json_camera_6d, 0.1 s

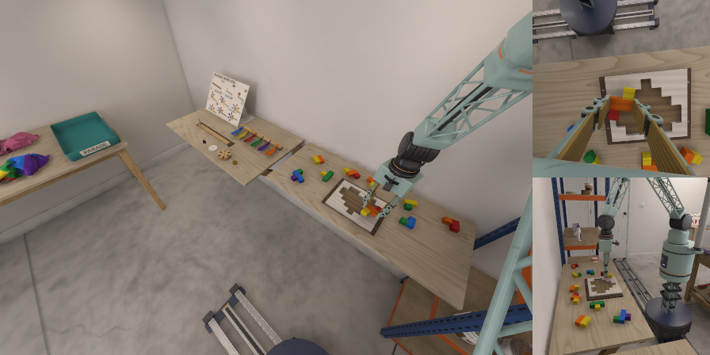R 483 137 831, 1 69 72, -55 -60 58, 54. Base. Camera 790, 0 -68 -74
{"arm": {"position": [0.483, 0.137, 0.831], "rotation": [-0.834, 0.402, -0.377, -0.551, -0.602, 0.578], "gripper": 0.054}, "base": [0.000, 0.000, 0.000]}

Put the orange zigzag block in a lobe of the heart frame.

{"arm": {"position": [0.461, 0.094, 0.871], "rotation": [-0.778, 0.461, -0.427, -0.629, -0.573, 0.526], "gripper": 0.041}, "base": [0.000, 0.000, 0.000]}
